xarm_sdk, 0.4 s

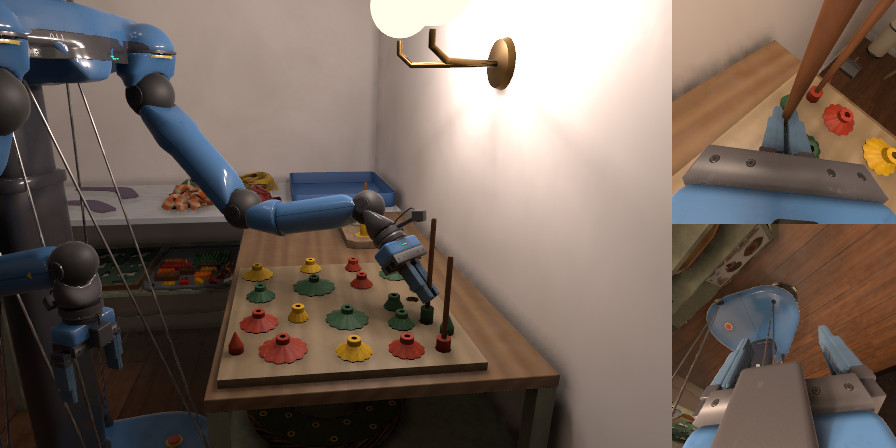R 202 -227 763, 0 0 -100, -8 -100 0, 94. L 784 29 878, 63 -43 -64, -56 -83 0, 9. Base. Camera 794 -829 1276, -22 93 -29, 97 23 1
right.set_servo_cartesian([201.8, -227.2, 763.0, 179.8, 0.2, -4.8])
right.set_gripper_position(850)
left.set_servo_cartesian([783.7, 29.1, 877.8, -179.8, -49.9, -34.3])
left.set_gripper_position(80)
base.move(0.0, 0.0, 0.0)

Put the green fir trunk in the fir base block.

right.set_servo_cartesian([201.6, -227.3, 763.3, 179.8, 0.2, -4.8])
left.set_servo_cartesian([783.7, 29.2, 918.9, -179.9, -49.9, -34.2])
left.set_gripper_position(0)
base.move(0.0, -0.2, 0.0)
